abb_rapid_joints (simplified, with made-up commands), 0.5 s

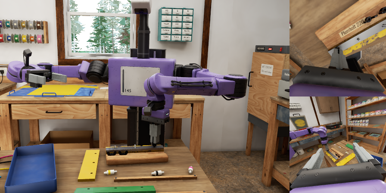R joints 136 93 49 110 153 64 -100, 481 -267 274, 32 95 -7, 95 -31 5, 94. L joints 88 44 93 111 52 112 9, 454 125 58, 0 0 -100, -37 -93 0, 3. Torso joints 648. Camera 1383 243 413, -97 -17 -20, -17 98 2
T_ROB_R: MoveAbsJ [136.1,92.8,49.3,109.8,153.5,64.0,-100.2], v10, fine, tool0;
T_ROB_R: g_MoveTo 94.0;
T_ROB_L: MoveAbsJ [87.6,43.5,93.1,111.4,52.4,112.2,9.1], v10, fine, tool0;
T_ROB_L: g_MoveTo 3.2;
Set_torso [647.6];

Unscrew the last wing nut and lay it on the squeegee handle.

T_ROB_R: MoveAbsJ [136.0,92.8,49.1,109.8,153.6,63.9,-100.5], v10, fine, tool0;
T_ROB_L: MoveAbsJ [91.7,44.2,91.4,108.0,55.3,112.5,-13.2], v60, fine, tool0;
T_ROB_L: g_MoveTo 0.0;
Set_torso [649.6];
